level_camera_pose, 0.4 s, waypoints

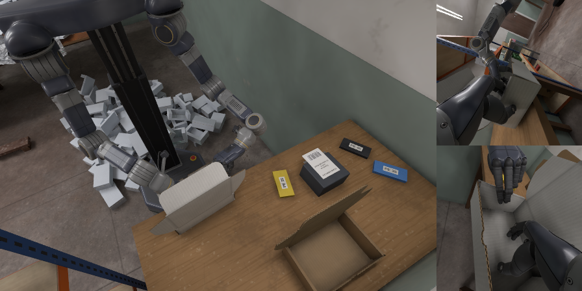R -159 782 342, 2 100 -4, 99 -3 -15, 62, tips 15 9 124, 24 86 124, 6 86 125, -10 41 65, -21 39 59. L -46 747 415, -14 78 -61, 88 37 28, 9, tips 16 -36 123, 22 -61 125, 6 -59 126, -10 -43 56, -22 -42 51. Base. Camera 1643, -6 79 61, 100 8 0
R460696335502600496599497485062t500500500i500500500m500500500r500500500l500500500 L489687354486578439588537528009t500500500i500500500m500500500r500500500l500500500 B500500500

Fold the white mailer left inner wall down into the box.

R459700336500600497599500485064t499498500i500500501r500500499 L489686354485577439588539527001t498465482i499515494m498520489r500500501
